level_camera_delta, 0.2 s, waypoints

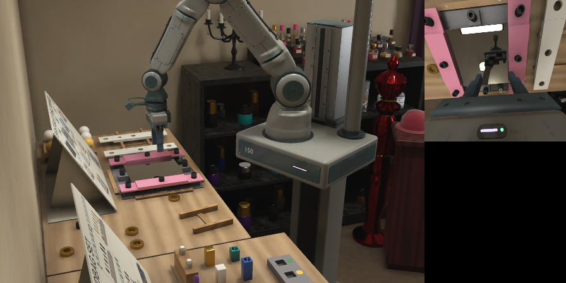R -182 663 1642, 0 100 -1, -32 1 95, 60. Base. Camera 760, 0 37 93, 100 0 0

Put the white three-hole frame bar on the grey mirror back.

R459499613501500500500 B500500500
